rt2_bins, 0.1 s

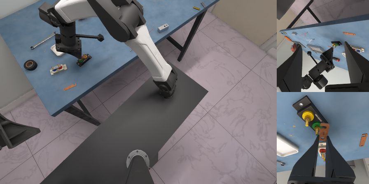R 493 -144 66, 17 32 -93, -82 57 5, 13. L 255 157 211, 9 -71 -69, 57 61 -55, 75. Camera -4 -45 644, 25 -26 -93, -72 -69 0

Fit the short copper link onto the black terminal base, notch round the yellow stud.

0 130 129 129 130 125 134 245 128 128 128 128 128 128 0
